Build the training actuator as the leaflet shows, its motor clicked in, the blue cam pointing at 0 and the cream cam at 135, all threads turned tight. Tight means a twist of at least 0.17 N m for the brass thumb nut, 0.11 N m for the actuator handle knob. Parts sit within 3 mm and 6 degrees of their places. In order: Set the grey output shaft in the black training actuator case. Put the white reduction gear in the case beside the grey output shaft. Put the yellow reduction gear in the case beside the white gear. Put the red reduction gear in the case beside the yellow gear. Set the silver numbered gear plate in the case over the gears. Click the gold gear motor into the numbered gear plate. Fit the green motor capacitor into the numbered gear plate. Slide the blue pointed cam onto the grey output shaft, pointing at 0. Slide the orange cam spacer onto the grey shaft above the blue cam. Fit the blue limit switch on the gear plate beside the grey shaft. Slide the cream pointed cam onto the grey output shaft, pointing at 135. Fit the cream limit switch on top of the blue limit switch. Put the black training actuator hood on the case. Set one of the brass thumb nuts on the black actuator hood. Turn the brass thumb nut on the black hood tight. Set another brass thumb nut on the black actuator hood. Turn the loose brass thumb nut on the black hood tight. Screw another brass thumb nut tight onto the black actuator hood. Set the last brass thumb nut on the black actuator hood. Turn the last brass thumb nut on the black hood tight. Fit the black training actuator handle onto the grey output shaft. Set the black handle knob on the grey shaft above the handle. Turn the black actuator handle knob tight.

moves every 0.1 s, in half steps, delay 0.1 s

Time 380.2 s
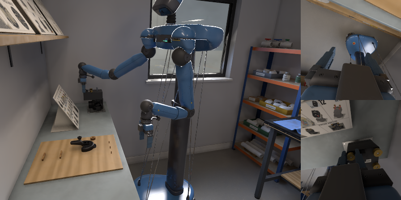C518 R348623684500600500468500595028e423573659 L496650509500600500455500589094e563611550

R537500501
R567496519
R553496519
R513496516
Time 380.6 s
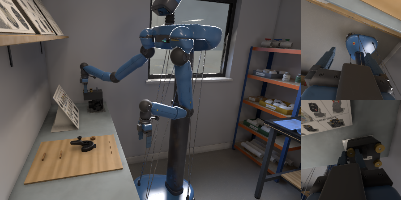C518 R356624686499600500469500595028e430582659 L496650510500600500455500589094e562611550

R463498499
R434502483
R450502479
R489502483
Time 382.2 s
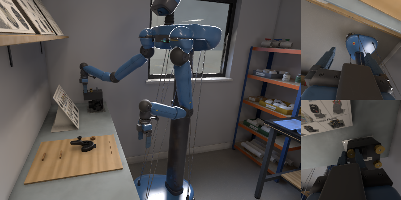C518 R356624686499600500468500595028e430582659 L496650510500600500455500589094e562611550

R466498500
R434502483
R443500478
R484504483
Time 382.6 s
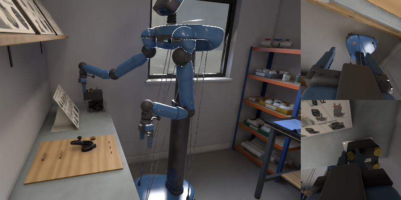C518 R348623684500600500468500595028e423573659 L497650509500600500455500589094e563611550

R536502499
R565496516
R545496512
R499496503500502500472
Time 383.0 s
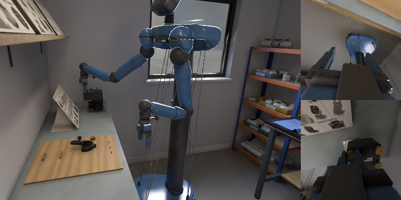C518 R354624686499600500468500595028e429581658 L496650510500600500455500589094e562611550

R480496497
hold
hold
hold
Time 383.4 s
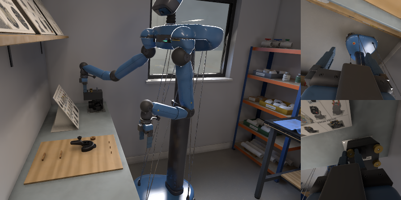C518 R353623685499600500469500595024e427578659 L496650509500600500455500589094e563611550

hold
hold
hold
hold
R495504498500514500500
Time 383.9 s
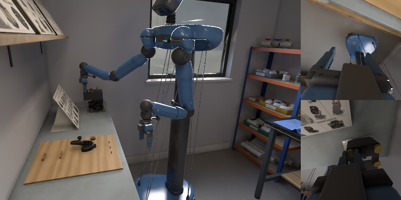C518 R353623685499600500469500595024e427578659 L497650509500600500455500589094e563611550

R495504498500532500500
R495504498498538501500
R497504499498540501500
R497504499498542501500
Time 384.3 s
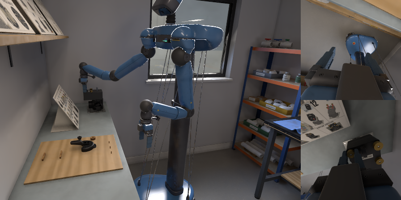C518 R352623685500600500490500599023e426578659 L496650509500600500455500589094e563611550

R500504500500542500500
R500504500500542500500
R500504500498542501500
R500504500498542501500
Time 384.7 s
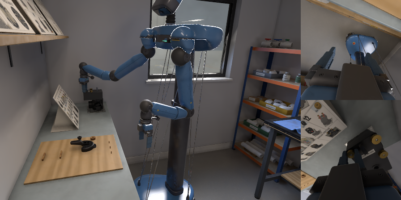C518 R352623685499600500519500598024e427578659 L496650509500600500455500589094e563611550

R502504499500540500500
R502504499499526498500
hold
hold
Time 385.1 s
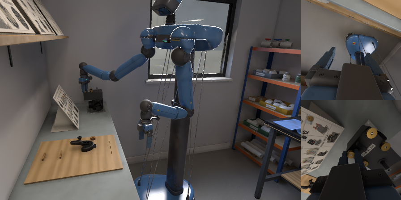C518 R352623685500600500540500592024e426578659 L496650509500600500455500589094e563611550

R500502500500514500500
R500502500500526500500
R500502500500530500500
R502502499500530500500
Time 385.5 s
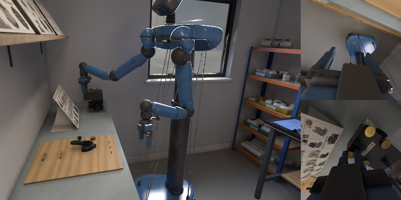C518 R352623685500600500550500586024e426578659 L496650509500600500455500589094e563611550

R502502499500520500500
hold
hold
R500502500500504500510
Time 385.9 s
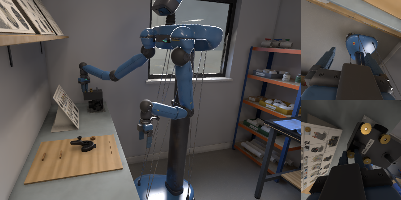C518 R352623685499600500559500581023e427578658 L496650509500600500455500589094e563611550

hold
hold
hold
hold
hold
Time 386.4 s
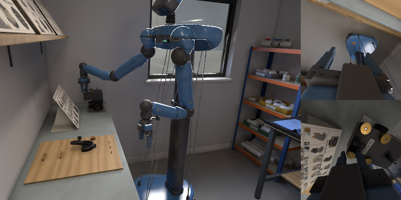C518 R352624685499600500560500580033e427578658 L496650509500600500455500589094e563611550

hold
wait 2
R500484500
R502468495500498500508
R505466466500494500500
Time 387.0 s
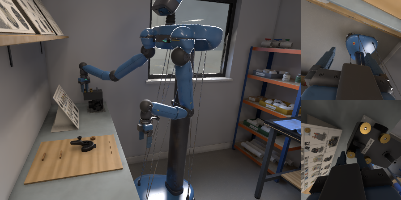C518 R352621685499600500560500580033e426578658 L496650509500600500455500589094e563611550

R508474435500488500500
R510494411500484500500
R509512401499482503500
R510522398500480504500
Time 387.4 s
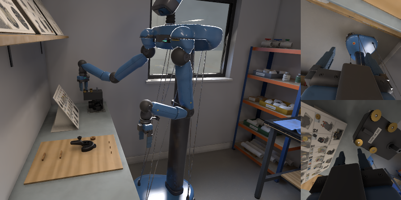C518 R353618670499600500552500586041e429584650 L496650509500600500455500589094e563611550

R511522397502480504500
R511522397500480500500
R512522399499482498500
R512522399498482496500
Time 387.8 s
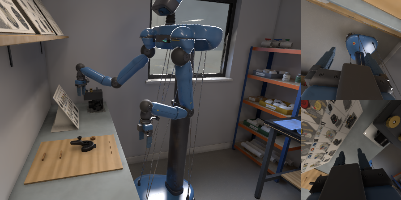C518 R356623647497600501538501592041e434590638 L496650509500600500455500589094e563611550

R512522399500480496500
R512522399500480496500
R512522399499482498500
R510522398497482499500
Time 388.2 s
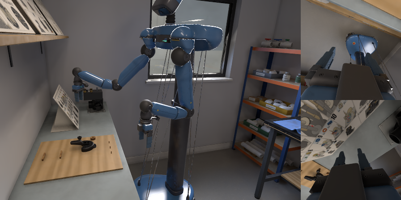C518 R358628624500600500524500597041e436591629 L496650509500600500455500589094e563611550

R510522398500480500500
R510520400500480500500
R512522399498482501500
R510526400498482501500
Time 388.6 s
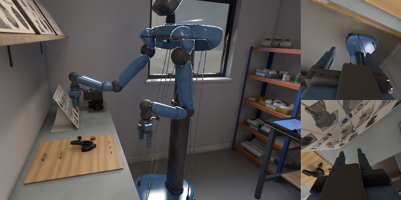C518 R361633601500600500510500600041e437591619 L496650509500600500455500589094e563611550

R509532409500482500500
R506534447
R502532483
R500518500
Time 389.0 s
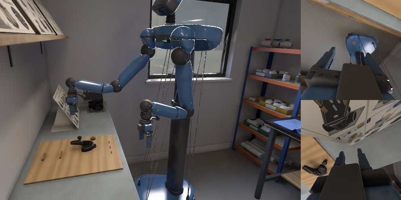C518 R362640586500600501500499600041e437590613 L496650509500600500455500589094e563611550

hold
hold
R501500502
hold
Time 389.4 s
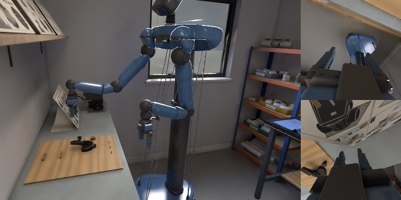C518 R362642586500600500500500600041e437590613 L496650510500600500455500589094e563611550

hold
B499502504
B494506516
B488511533
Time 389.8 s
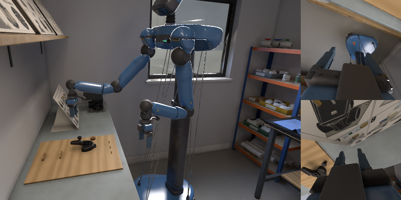C518 R363642584500600500499500600041e438590611 L497650509500600500454500589094e565611550

B482517548
B478521558
R509492495 B475523564
B475522565
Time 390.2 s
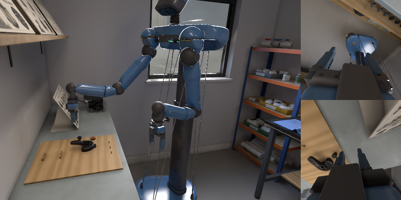C518 R377642554500600500484500599041e449590591 L522650501500600500441500581094e584611552

B478520560
B482517550
B487512537
B492506521
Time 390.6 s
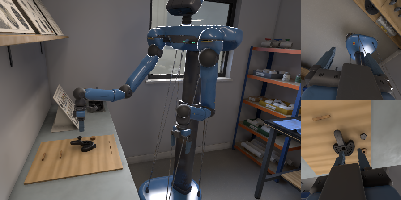C518 R400641524499600500467500594041e462590574 L552650497500600500428500569094e602611557

hold
hold
hold
hold
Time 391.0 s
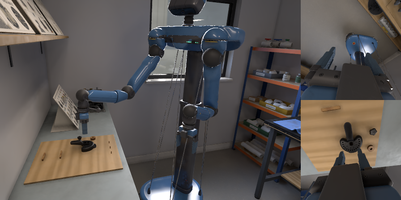C518 R402642521500600500465500594041e463590573 L555650497500600500426500568094e603611558

hold
hold
hold
hold
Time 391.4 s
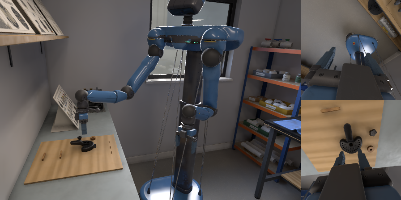C518 R403641521500600500465500594041e463590573 L555650497500600500426500568094e603611558

hold
R496546502
R496582502
R499558503
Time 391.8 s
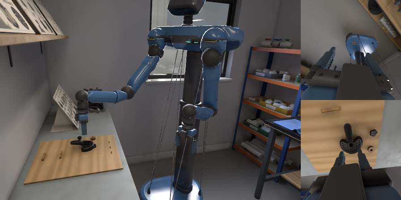C518 R402648521500600500465500594041e463590573 L555650497500600500426500568094e603611558

R500516500
hold
R503500501
hold
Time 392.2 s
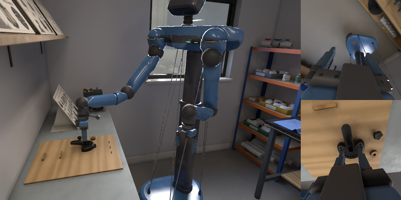C518 R402653521500600500465500594041e463590573 L555650497500600500426500568094e603611558

hold
R501518502
R503536501
R503540501
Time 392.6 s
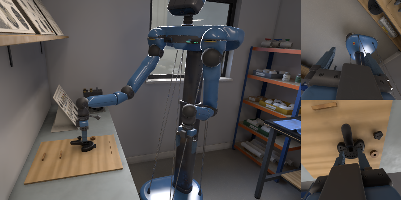C518 R402656522500600500465500594041e463590573 L555650497500600500426500568094e603611558

R500536500
R500522500
hold
hold
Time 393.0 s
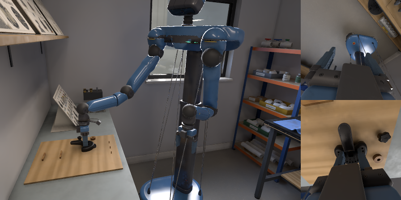C518 R402662521500600500465500594041e462589573 L555650497500600500426500568094e603611558

R500498500500500500460
hold
hold
hold
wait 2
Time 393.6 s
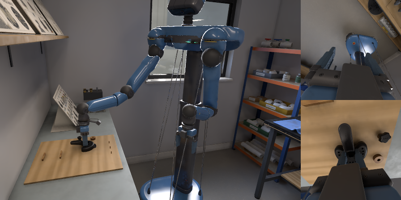C518 R402662521500600500465500594027e462589573 L555650497500600500426500568094e603611558

hold
hold
R501492502
R499480507
R494460532
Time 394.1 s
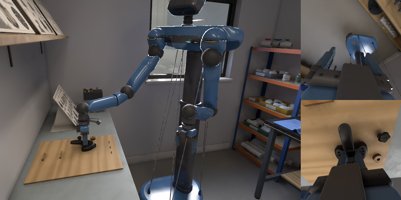C518 R402660522500600500465500594027e463590573 L555650497500600500426500568094e603611558

R491444561
R488448585
R485460601500502500500
R485468605
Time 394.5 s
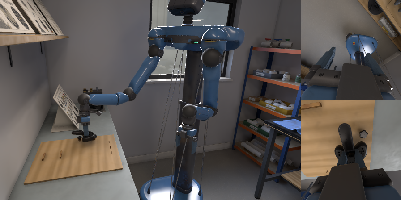C518 R400650539499600499465500594027e466597584 L555650497500600500426500568094e603611558

R485470605
R484470603
R484470603
R484470603
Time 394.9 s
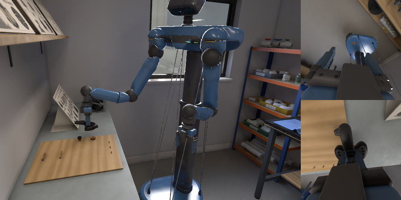C518 R396643562499600499466500594027e468602595 L555650497500600500426500568094e603611558

R483468606
R482468604500502504500
R482470602498502510500
R482470602500500513500
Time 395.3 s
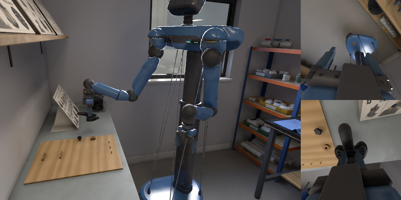C518 R392636585496600498466500594027e469603604 L555650497500600500426500568094e603611558

R482468604502500512500
R481468605502502512500
R480468603502502512500
R482468602503500510500
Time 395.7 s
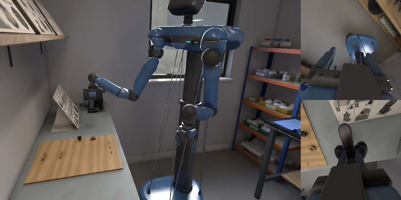C518 R388629609486599499467496594027e469604612 L555650497500600500426500568094e603611558

R482468604505500509500
R481468605506502508500
R482468604505502506500
R484468603506502503500
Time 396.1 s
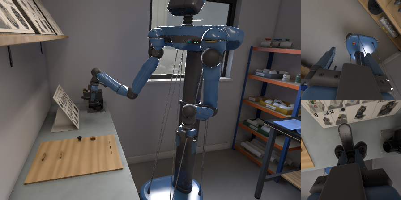C518 R384622632480598503468491594027e466602620 L555650497500600500426500568094e603611558

R483468606506502503500
R483468606505500502500
R485468605504500500500
R486468602505502497500
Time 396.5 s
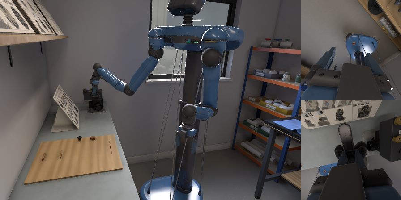C518 R381616656479598506469487594027e459597630 L555650497500600500426500568094e603611558

R486470602503502494500
R486468602501502493500
R488468601500502491500
R489470599495500487500
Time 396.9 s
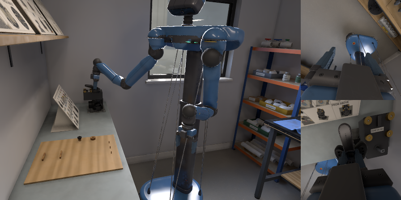C518 R378609678486599507469489594027e451586642 L555650497500600500426500568094e603611558

R491470595493500483500
R490474589494500485500
R492480579493500488500
R494492557495502491500
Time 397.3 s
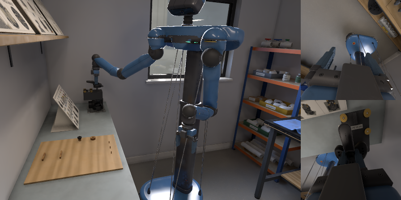C518 R376604698498600501468498595027e442567656 L555650497500600500426500568094e603611558

R496502536
R499510516499500498500
R499512503
R499512498
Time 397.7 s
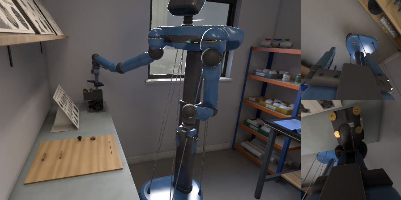C518 R375606703500600500469500595027e441561659 L555650497500600500426500568094e603611558

R499508498
R500504500
hold
hold
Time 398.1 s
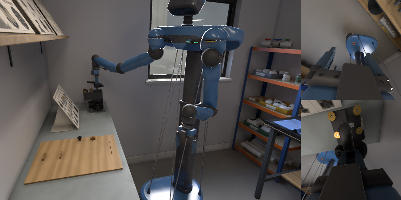C518 R375607703500600500469500595027e441561659 L555650497500600500426500568094e603611558

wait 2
R502502499502500499500
R502506499
R500510500
R500512500
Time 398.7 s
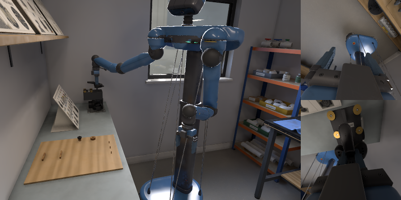C518 R375608703500600501469500595027e441562659 L555650497500600500426500568094e603611558

hold
hold
hold
hold
R500512500
